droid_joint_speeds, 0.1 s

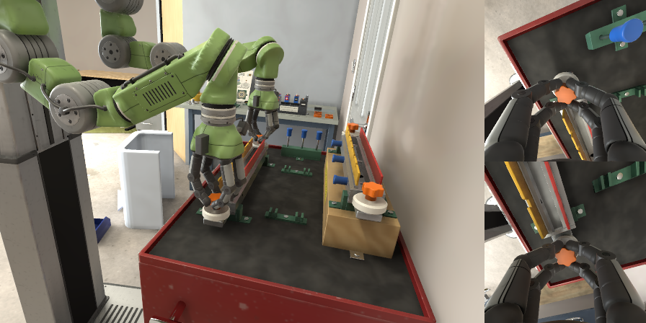R joints 12 -8 56 69 108 161 122, 487 -282 1033, -1 1 -100, 90 -44 -1, 2, tips 19 -10 146, 18 9 145, -18 12 145, -18 -7 145. L joints -7 -4 78 28 133 130 -69, 544 143 1032, -1 0 -100, 88 -48 -1, 4, tips 21 8 143, 18 -12 145, -18 -4 143, -18 11 145. Torso joints 844. Base. Camera 583 -791 1315, -9 92 -37, 99 12 5

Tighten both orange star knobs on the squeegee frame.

[0.00, 0.00, 0.00, 0.00, 0.00, 0.00, 0.00, 1.00, 0.004, -0.089, 0.044, -0.010, 0.108, 0.050, -0.010, 0.119, 0.057, -0.010, -0.078, 0.040, 0.00, 0.00, 0.00, 0.00, 0.00, 0.00, 0.00, 1.00, 0.006, 0.068, 0.027, 0.000, -0.088, 0.046, 0.000, -0.101, 0.045, 0.000, 0.083, 0.037, 0.000, 0.000, 0.000, 0.00]
